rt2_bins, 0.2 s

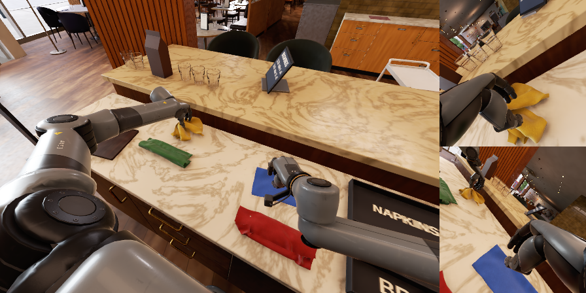R 494 40 161, 25 15 -96, 83 47 29, 16, tips 16 30 123, 25 63 125, 6 63 125, -14 63 121. L 663 530 94, 3 1 -100, -98 -18 -3, 36, tips 17 -20 123, 26 -73 125, 6 -73 124, -15 -73 121. Base. Head 29 46. Camera 121 39 644, 61 33 -72, 48 -88 0

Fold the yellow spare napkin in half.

0 128 128 128 128 128 128 211 128 128 128 128 128 128 128 128 128 128 128 128 138 109 127 127 131 125 159 128 128 128 128 128 128 128 128 128 128 128 128 128 128 128 128 128
